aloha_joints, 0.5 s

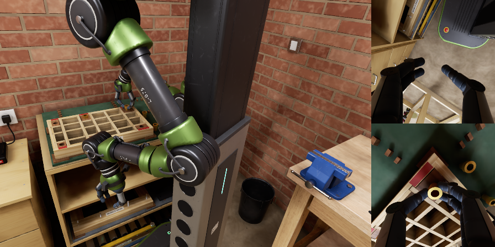R joints -3 6 105 15 -80 154, 534 -178 937, -8 -5 -100, -86 -50 10, 14, tips 0 -15 143, 12 16 145, -12 16 145. L joints 9 -48 128 0 -108 0, 133 229 834, 20 3 -98, -97 -15 -21, 32, tips 0 25 145, 12 -24 146, -12 -24 146. Torso joints 703. Base. Camera -417 563 1513, 51 -70 -49, -78 -62 7
[0.150, -0.837, 2.229, 0.000, -1.882, -0.001, 0.26, 0.000, 0.025, 0.145, 0.012, -0.024, 0.146, -0.012, -0.024, 0.146, -0.048, 0.112, 1.831, 0.262, -1.400, 2.689, 0.11, 0.000, -0.015, 0.143, 0.012, 0.016, 0.145, -0.012, 0.016, 0.145, 0.703, 0.000, 0.000, 0.000]

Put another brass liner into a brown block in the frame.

[0.148, -0.836, 2.231, 0.001, -1.886, 0.001, 0.26, 0.000, 0.025, 0.145, 0.012, -0.024, 0.146, -0.012, -0.024, 0.146, -0.047, 0.104, 1.809, 0.265, -1.373, 2.683, 0.00, 0.000, 0.005, 0.134, 0.012, -0.004, 0.136, -0.012, -0.003, 0.137, 0.702, 0.000, 0.000, 0.000]
